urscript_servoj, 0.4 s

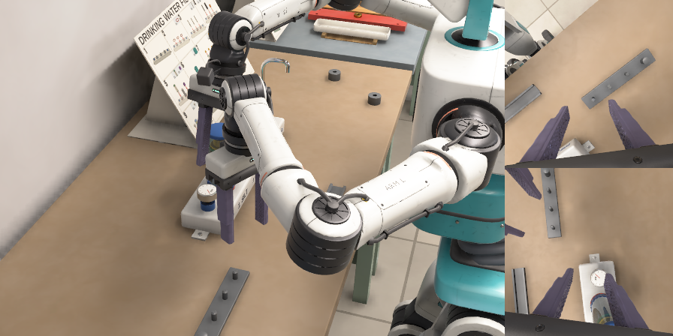R joints 109 -11 -105 57 -62 74 -12, 496 150 1021, 5 20 -98, 97 -25 0, 54. L joints 94 64 -83 118 -83 99 -155, 391 283 998, 0 0 -100, 48 88 0, 69. Torso joints 369. Base. Camera 51 1238 1807, 27 -78 -56, -95 -32 0
servoj([1.9071, -0.1857, -1.8284, 0.9971, -1.0768, 1.2879, -0.2059]) # right
rq_move(147) # right
servoj([1.6473, 1.1204, -1.4436, 2.0546, -1.4463, 1.7293, -2.7004]) # left
rq_move(119) # left
set_torso([0.369])
set_base([0.000, 0.000, 0.0000])

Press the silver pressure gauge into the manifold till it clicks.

servoj([1.9641, -0.2025, -1.7882, 1.0045, -1.0508, 1.3344, -0.1690]) # right
set_base([0.000, 0.000, -0.0001])
